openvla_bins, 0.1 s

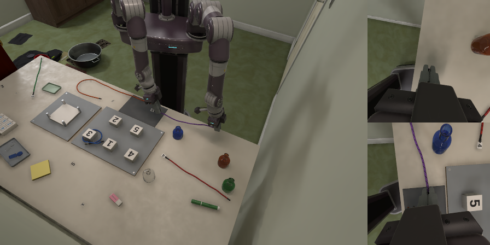R -136 -64 1174, 24 76 60, -35 65 -68, 5. L 172 28 1120, 20 59 79, -44 77 -46, 5. Base. Camera 956, 5 -61 -79

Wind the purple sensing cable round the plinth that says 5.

110 129 128 122 122 126 0 113 123 132 126 128 128 1 128 128 128
